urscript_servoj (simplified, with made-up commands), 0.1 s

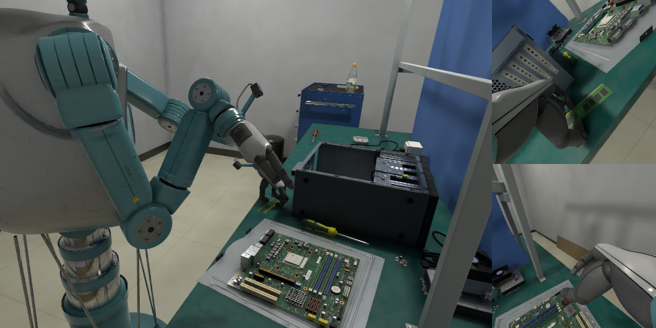R joints 15 -2 -10 144 119 115 -95, 389 -347 268, 63 -22 -75, -31 -95 2, 19, tips 15 23 125, 15 70 126, 6 44 74. L joints 57 2 -60 42 64 -44 -34, 577 -1 -4, 0 0 -100, -53 85 0, 14, tips 17 -26 106, 18 -66 107, 6 -44 65. Torso joints 313. Camera 93 -790 495, 40 84 -36, 91 -42 3
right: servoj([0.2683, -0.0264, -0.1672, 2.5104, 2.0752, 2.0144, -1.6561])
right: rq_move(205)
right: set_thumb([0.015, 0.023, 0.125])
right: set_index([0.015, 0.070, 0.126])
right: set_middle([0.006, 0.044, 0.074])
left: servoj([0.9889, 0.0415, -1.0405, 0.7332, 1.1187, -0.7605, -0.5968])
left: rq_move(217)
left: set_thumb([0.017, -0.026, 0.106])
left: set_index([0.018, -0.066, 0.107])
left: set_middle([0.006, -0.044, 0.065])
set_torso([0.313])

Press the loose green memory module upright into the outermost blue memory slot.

right: servoj([0.2720, -0.0300, -0.1719, 2.5053, 2.0609, 2.0151, -1.6695])
right: rq_move(204)
right: set_index([0.015, 0.071, 0.126])
right: set_middle([0.006, 0.044, 0.073])
left: servoj([0.9899, 0.0596, -1.0452, 0.7791, 1.1007, -0.7780, -0.5582])
left: rq_move(255)
left: set_thumb([0.017, -0.029, 0.105])
left: set_index([0.018, -0.060, 0.105])
left: set_middle([0.006, -0.044, 0.063])
